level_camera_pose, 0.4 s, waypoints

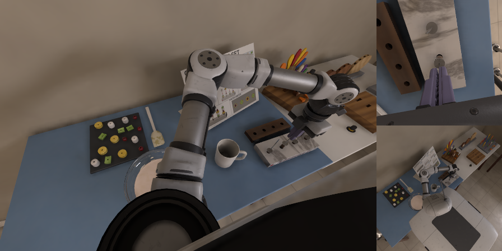R 399 489 331, 0 100 1, 34 1 -94, 2. Base. Head -22 52. Camera 606, 0 79 61, 100 0 0
R600622333500600501534501406002 B500500500 E500500

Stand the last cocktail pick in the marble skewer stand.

R600625333499600500534501406000 B499500500
